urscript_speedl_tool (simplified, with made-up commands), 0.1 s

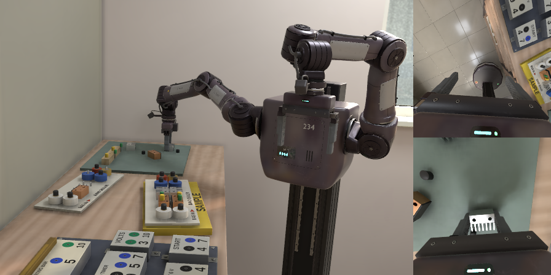R -160 528 2113, 0 100 -1, 9 1 100, 51. L 245 242 1050, 0 100 0, -86 0 51, 110. Base. Camera 560, 1 22 98, 100 -5 0

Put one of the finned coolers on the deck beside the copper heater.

right: speedl(in_tool([0.001, 0.002, -0.104, 0.00, 0.00, 0.00]), a=5)
right: rq_move(159)
left: speedl(in_tool([0.000, 0.000, 0.000, 0.00, 0.00, 0.00]), a=5)
left: rq_move(0)
set_base([0.000, 0.000, 0.00])
